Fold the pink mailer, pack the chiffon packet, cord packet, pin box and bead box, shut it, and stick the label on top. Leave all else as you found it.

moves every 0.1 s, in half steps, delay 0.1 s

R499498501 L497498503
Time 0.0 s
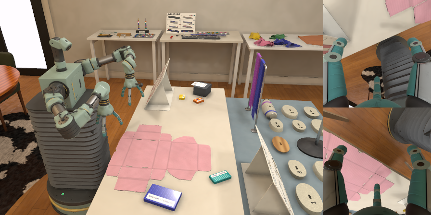C529 R417701565500600500505500600142t500418647i571541647m429541647e386662506 L444694642500600500496500400142t500582647i571459647m429459647e430637711

R499492501 L499494501
R499480501e501484501 L499482501e501486499
R497464503e501466501 L499464501e501468499
R497446503e501448501 L497444503e500450500
R497434503e504442502 L497434503e499442499
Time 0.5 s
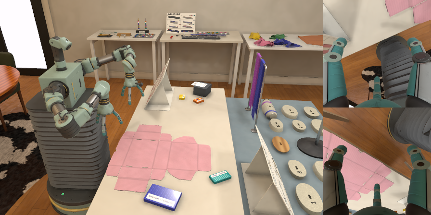C529 R417699565500600500505500600142t500418647i571541647m429541647e386660506 L444692642500600500496500400142t500582647i571459647m429459647e430635711

R497436503e504444502 L497436503e499444499
R499438501e504446502 L499440501e500446497
R499444501e503448503 L497446503e501450499
R499444501e501448501 L499446501e501448499
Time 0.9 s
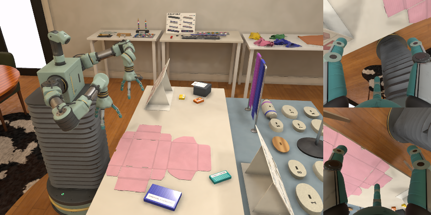C529 R417688565500600500505500600142t500418647i571541647m429541647e386650506 L444681642500600500496500400142t500582647i571459647m429459647e429625711

R497444503e501448501 L497446503e501448499
R497448503e501448501 L497448503e501450499
R497458503e500456500 L497458503e503458500
L497474503
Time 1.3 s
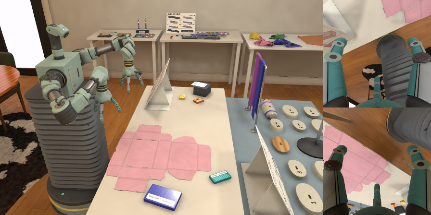C529 R417679565500600500505500600142t500418647i571541647m429541647e386641506 L444672642500600500496500400142t500582647i571459647m429459647e429615711

hold
hold
R499496501
hold
